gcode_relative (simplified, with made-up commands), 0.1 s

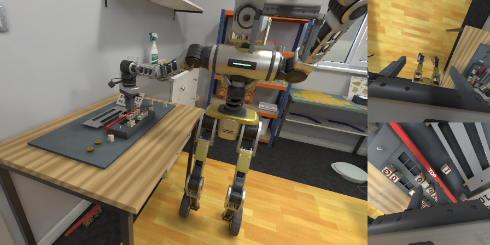R 189 -507 97, 0 0 -100, -43 -90 0, 30. L 458 83 464, 0 0 -100, 0 -100 0, 110. Base. Camera 1000 20 491, -87 -24 -43, -31 95 9

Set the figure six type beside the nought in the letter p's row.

T1 G91 G1 X-9.5 Y-3.4 Z0.2 A0.0 B0.0 C-9.4 S30.3
